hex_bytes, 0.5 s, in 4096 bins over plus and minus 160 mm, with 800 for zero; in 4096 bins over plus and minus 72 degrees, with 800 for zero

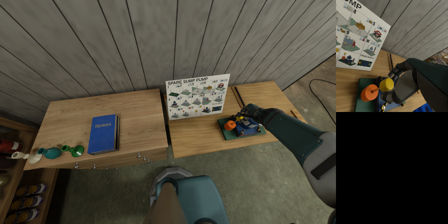R 418 571 272, 2 100 -1, 49 0 87, 45, tips 15 16 124, 24 77 126, 6 76 125. Base. Head 83 62. Camera 1635, 0 88 47, 100 0 0

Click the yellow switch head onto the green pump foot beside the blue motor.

74E70C6307FE7FE82C889800800800800800800800800800800800800800800
